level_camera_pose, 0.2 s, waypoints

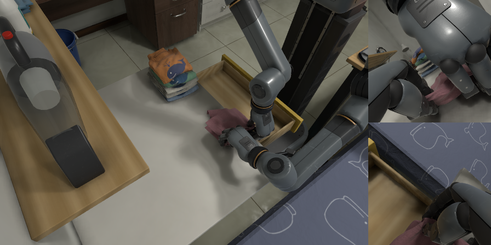R 234 732 499, -30 87 40, 52 50 -70, 2, tips 16 41 122, 25 59 125, 6 59 124, -13 55 121. L 152 732 442, -29 86 41, 51 50 -70, 0, tips 16 -36 125, 24 -51 125, 6 -53 126, -13 -49 121. Base. Camera 1496, 0 82 57, 100 0 0
R558683375470587540552550430002t500500500i500500500m500500500r500500500 L538683360471586541551550430000t500500500i500500500m500500500r500500500 B500500500

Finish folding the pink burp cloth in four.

R559683374470587540552550430008t501492501i500502500m500503500r499507500 Lt501499498i501492501m500495498r499493500
